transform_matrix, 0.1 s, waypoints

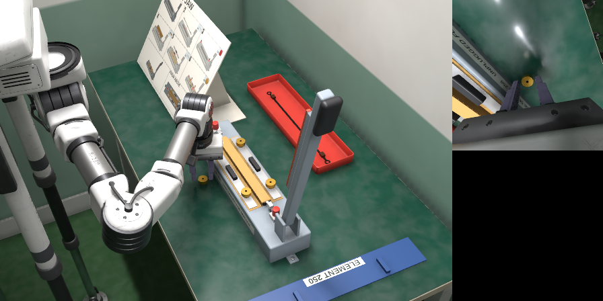R 533 -46 34, 0 0 -100, -97 23 0, 33. Base. Camera 359 -1028 1055, 17 71 -69, 96 -27 -3
matrix: -0.234 -0.972 -0.004 0.533 -0.972 0.234 0.002 -0.046 -0.001 0.004 -1.000 0.034; gripper: 0.033
base: 0.000 0.000 0.000

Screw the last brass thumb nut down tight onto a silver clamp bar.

matrix: -0.244 -0.970 -0.003 0.533 -0.970 0.244 0.003 -0.046 -0.002 0.004 -1.000 0.028
